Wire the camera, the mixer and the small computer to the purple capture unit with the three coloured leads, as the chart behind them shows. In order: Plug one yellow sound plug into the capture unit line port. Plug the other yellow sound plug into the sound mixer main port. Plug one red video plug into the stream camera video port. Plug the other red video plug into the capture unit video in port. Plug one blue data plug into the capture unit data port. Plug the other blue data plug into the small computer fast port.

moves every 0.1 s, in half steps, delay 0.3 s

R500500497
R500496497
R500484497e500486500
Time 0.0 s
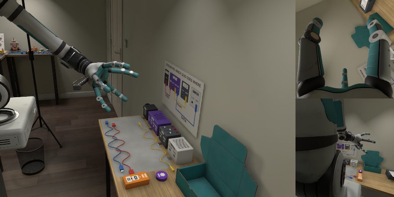C522 R478570447583530454540524588158t500410647i585472647m553573647r447573647l415472647e357488436

R500470497e501468501
R500458497e500458500
R500450497e493458496
R500448497e493460496
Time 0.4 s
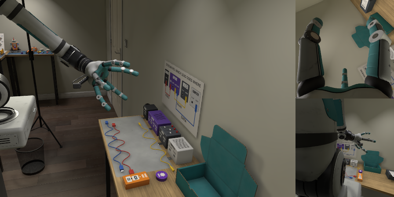C522 R479567447583530454540524588158t500410647i585472647m553573647r447573647l415472647e357485436

R500456497e499460499
R500460497e501460501
R501458499e500460500
R501458499e500460500
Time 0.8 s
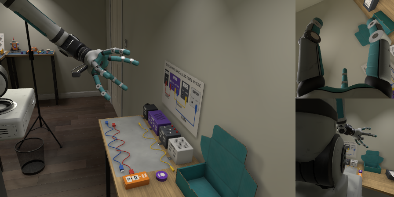C522 R478556447583530454540524588158t500410647i585472647m553573647r447573647l415472647e356476436

R499460499e500460500
R500460497e500460500
R500462497e501460501
R500464497e503460503
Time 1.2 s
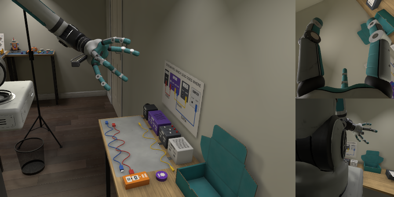C522 R478547447583530454540524588158t500410647i585472647m553573647r447573647l415472647e356467436

R500470497e509458505
R500484497e509472505
hold
hold
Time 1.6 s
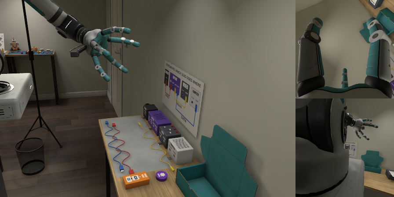C522 R478540447583530454540524588158t500410647i585472647m553573647r447573647l415472647e357458436

hold
hold
hold
B502503500
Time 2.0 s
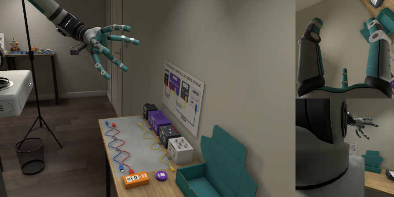C522 R478539447583530454540524588158t500410647i585472647m553573647r447573647l415472647e357457437

B506510500
B512519500
B518529501
B524538501
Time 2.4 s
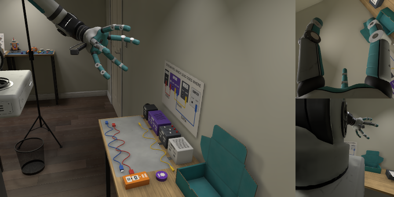C522 R479539448583530454540524588158t500410647i585472647m553573647r447573647l415472647e358457439

B528545501
B531550501
B533553501
B535554500
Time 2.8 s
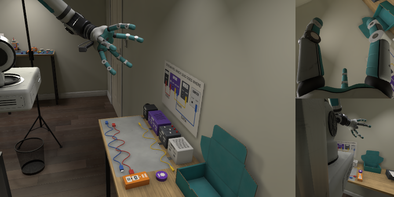C522 R484539467583530454540524588158t500410647i585472647m553573647r447573647l415472647e362457456

B534554500
B533552501
B531549501
B527544501
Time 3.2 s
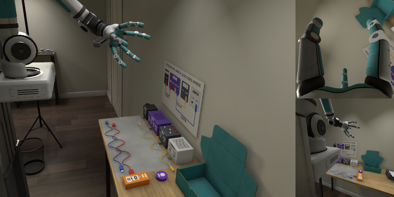C522 R492539498583530454540524588158t500410647i585472647m553573647r447573647l415472647e370457483

B522536501
B517528501
B512519500
B506509500
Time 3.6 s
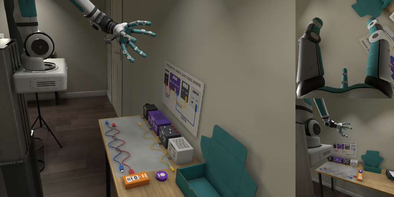C522 R497539519584530454540525588158t500410647i585472647m553573647r447573647l415472647e375457505

hold
hold
hold
hold
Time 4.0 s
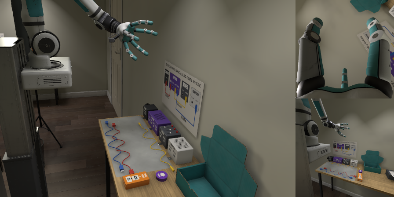C522 R498539523584530454540524589158t500410647i585472647m553573647r447573647l415472647e377457511

hold
hold
hold
hold
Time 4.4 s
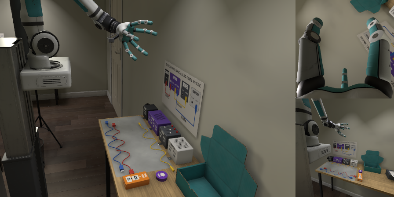C522 R498539523584530454539524589158t500410647i585472647m553573647r447573647l415472647e377457511

R504512493496498507500
R508530488494496516500
R511546485491494522500
R510556480489492527500
R510564477487488532500
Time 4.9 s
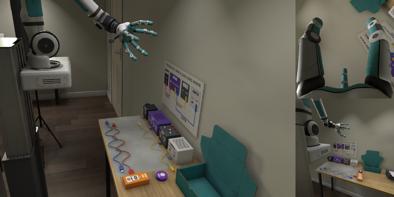C522 R499541522583533455538528588158t500410647i585472647m553573647r447573647l415472647e378457512

R509566475489488533500
R506568476492486533500
R503568476492486533500
R499568475492484533500
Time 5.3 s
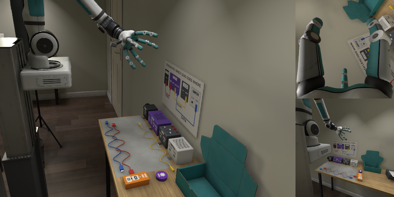C522 R501555518577547457524542588158t500410647i585472647m553573647r447573647l414472647e385457516

R496570478495484533500
R493570478496482531500
R492570476499480531500
R489570476502480531500
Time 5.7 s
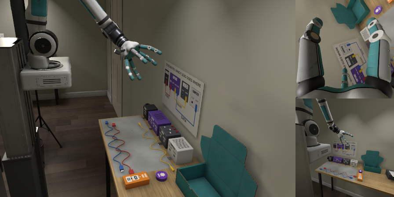C522 R501571514568563462502550587158t500410647i585472647m553573647r447573647l414472647e393457518

R486568479503478530500
R482566481506476527500
R479566481507476525500
R478564483508474524500
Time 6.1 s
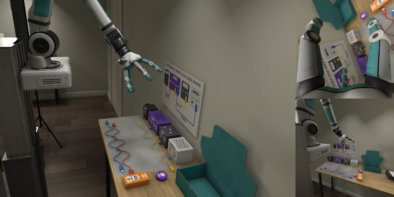C522 R499587510557577471477548585158t500410647i585472647m553573647r447573647l414472647e403458518

R478562486511472521500
R478558486512470519500
R475556489514470515500
R474550490516470512500
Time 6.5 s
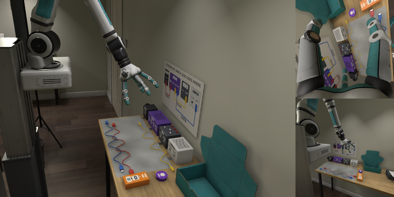C522 R494602507545588486453537580158t500410647i585472647m553573647r447573647l414472647e413461515

R474546493519470506500
R474542493521472503500
R476538494523472499500
R477532496525474493500
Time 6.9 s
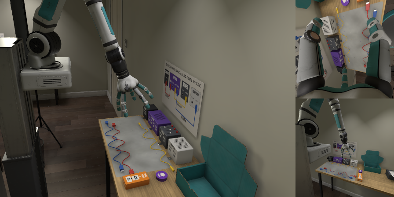C522 R488615505536593509430520569158t500410647i586472647m553573647r447573647l414472647e423465508

R480526495525476487500
R483520492523478483500
R487514491523482478500
R488506489523486475500
